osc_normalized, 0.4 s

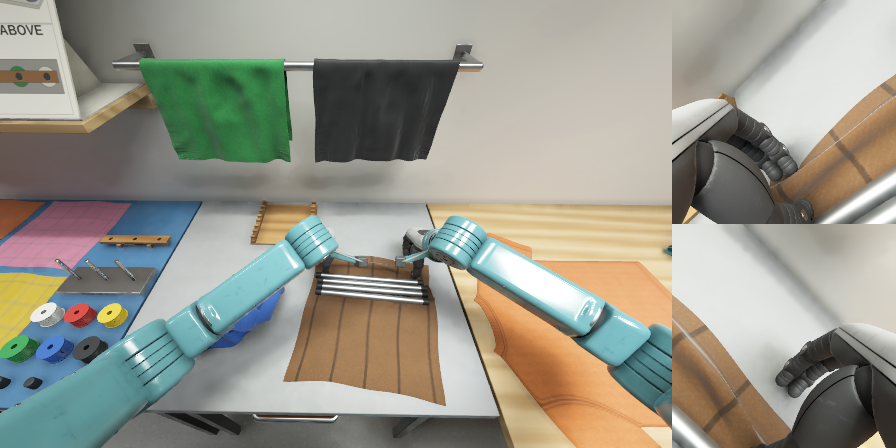R 563 -182 775, 0 0 -100, 100 -1 0, 58, tips 15 10 125, 21 83 125, 4 83 125. L 565 23 773, 0 0 -100, -100 1 0, 27, tips 16 -28 122, 21 -68 124, 4 -73 124. Base. Head 0 45. Camera 179 0 1290, 71 0 -71, 0 -100 0

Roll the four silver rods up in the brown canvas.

[0.003, -0.004, 0.002, 0.000, 0.000, 0.000, -0.18, 0.000, 0.000, 0.000, 0.000, 0.000, 0.000, 0.000, 0.000, 0.000, -0.026, 0.000, -0.008, 0.000, 0.000, 0.000, 0.52, -0.002, 0.026, 0.008, 0.000, 0.000, 0.000, 0.000, 0.016, 0.002, 0.000, 0.000, 0.000, 0.000, 0.000]
